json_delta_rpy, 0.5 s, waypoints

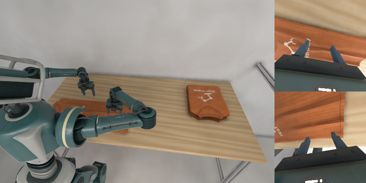R 352 -274 922, -1 18 -98, 4 -98 -18, 71. L 516 -18 926, 0 0 -100, 3 -100 0, 72. Base. Camera -308 -576 1751, 73 15 -67, 17 -99 -4

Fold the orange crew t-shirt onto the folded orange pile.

{"right": {"position": {"x": -34.7, "y": 184.9, "z": -18.6}, "rotation": {"roll": -8.7, "pitch": 0.2, "yaw": 0.0}}, "left": {"position": {"x": -2.8, "y": -16.2, "z": -62.8}, "rotation": {"roll": -0.1, "pitch": -0.1, "yaw": -0.1}}, "base": {"forward": -0.2, "left": 0.1, "turn_left": 0.0}}
